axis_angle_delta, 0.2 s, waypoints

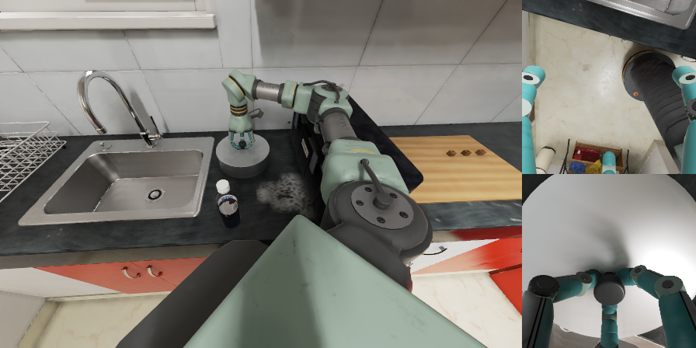R 518 -433 89, 1 0 -100, -71 71 -1, 19, tips 0 -18 145, 16 8 145, -14 9 145. L 519 192 436, 0 0 -100, 0 -100 0, 142, tips 0 82 147, 71 -41 147, -71 -41 147. Base. Head -48 48. Camera 76 -59 548, 45 -50 -74, -74 -67 0

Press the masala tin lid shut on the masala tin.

right position: -0.1 0.1 -1.1; rotation: -0.13 0.94 0.32 0.4; gripper: 0.4; thumb: 0.0 2.0 -1.1; index: -2.8 -1.5 -1.8; middle: 2.5 -1.5 -1.8
left position: 0.1 0.0 -0.1
base: 0.0 0.0 0.0
